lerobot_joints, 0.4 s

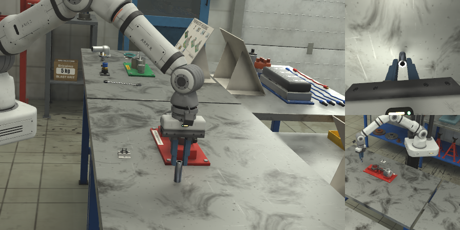R joints 77 51 74 0 56 53, 210 -642 61, 0 0 -100, -76 65 0, 19. Torso joints 531. Base. Camera -865 -1431 584, 76 58 -29, 63 -77 9
{"j1.pos": 76.9, "j2.pos": 51.0, "j3.pos": 73.7, "j4.pos": 0.2, "j5.pos": 55.5, "j6.pos": 53.3, "grip.pos": 18, "t1.pos": 530.8, "forward.pos": 0.0, "left.pos": 0.0, "turn_left.pos": 0.0}

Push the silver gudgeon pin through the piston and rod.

{"j1.pos": 76.9, "j2.pos": 49.2, "j3.pos": 73.2, "j4.pos": 0.2, "j5.pos": 57.8, "j6.pos": 53.3, "grip.pos": 0, "t1.pos": 530.8, "forward.pos": 0.0, "left.pos": 0.0, "turn_left.pos": 0.0}
